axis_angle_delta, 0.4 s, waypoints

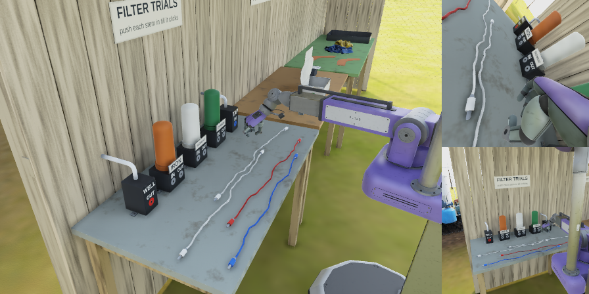R 731 22 74, 19 -8 -98, 41 91 0, 15, tips 17 24 104, 17 72 105, 6 36 87, -9 31 78, -19 32 70. Base. Camera -72 1285 837, 54 -69 -48, -79 -62 -1

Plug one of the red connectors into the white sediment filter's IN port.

position: -1.6 -2.5 0.0; rotation: 0.10 0.15 -0.98 26.5; gripper: 1.5; thumb: 0.0 0.0 0.0; index: 0.0 -0.1 -0.1; middle: 0.0 0.0 0.0; ring: 0.0 0.0 -0.1; little: 0.1 -0.1 0.0
